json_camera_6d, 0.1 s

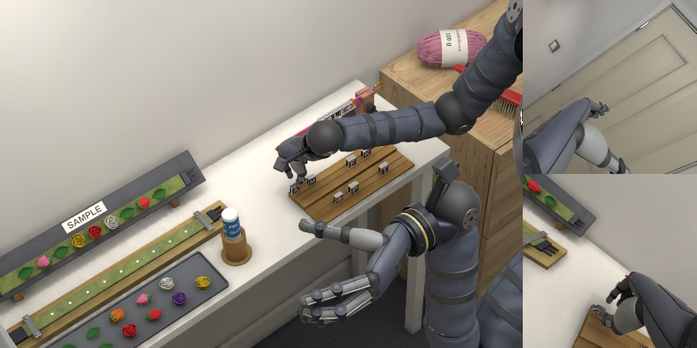R 74 9 1944, 9 68 73, -57 -56 60, 8, tips 15 30 125, 15 63 125, 6 44 74, -10 40 66, -22 39 59. L 59 113 1093, -100 -1 2, 3 -77 64, 96, tips 15 12 123, 21 -106 124, 4 -106 125, -13 -107 122, -28 -104 102. Base. Camera 1486, -9 -68 -73
{"right": {"position": [0.074, 0.009, 1.944], "rotation": [-0.815, 0.470, -0.338, -0.572, -0.560, 0.600], "gripper": 0.008, "thumb": [0.015, 0.030, 0.125], "index": [0.015, 0.063, 0.125], "middle": [0.006, 0.044, 0.074], "ring": [-0.010, 0.040, 0.066], "little": [-0.022, 0.039, 0.059]}, "left": {"position": [0.059, 0.113, 1.093], "rotation": [-0.010, -0.636, -0.771, 0.025, -0.771, 0.636], "gripper": 0.096, "thumb": [0.015, 0.012, 0.123], "index": [0.021, -0.106, 0.124], "middle": [0.004, -0.106, 0.125], "ring": [-0.013, -0.107, 0.122], "little": [-0.028, -0.104, 0.102]}, "base": [0.000, 0.000, 0.000]}

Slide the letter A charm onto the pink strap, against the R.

{"right": {"position": [0.070, 0.017, 1.947], "rotation": [-0.810, 0.475, -0.343, -0.579, -0.555, 0.597], "gripper": 0.008, "thumb": [0.015, 0.030, 0.125], "index": [0.015, 0.062, 0.125], "middle": [0.006, 0.043, 0.074], "ring": [-0.010, 0.040, 0.066], "little": [-0.021, 0.039, 0.059]}, "left": {"position": [0.059, 0.113, 1.093], "rotation": [-0.009, -0.636, -0.771, 0.025, -0.771, 0.636], "gripper": 0.096, "thumb": [0.015, 0.012, 0.123], "index": [0.021, -0.106, 0.124], "middle": [0.004, -0.106, 0.125], "ring": [-0.013, -0.107, 0.122], "little": [-0.028, -0.104, 0.102]}, "base": [0.000, 0.000, 0.000]}
